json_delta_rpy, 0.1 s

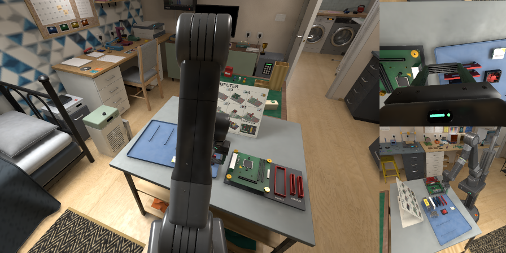R 424 -132 99, 1 1 -100, 34 94 1, 71. Base. Camera -85 -3 744, 76 -2 -65, -3 -100 0

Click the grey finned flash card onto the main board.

{"arm": {"position": {"x": -5.6, "y": -24.7, "z": -0.2}, "rotation": {"roll": -0.3, "pitch": 0.4, "yaw": -0.8}, "grip": 0.56}}
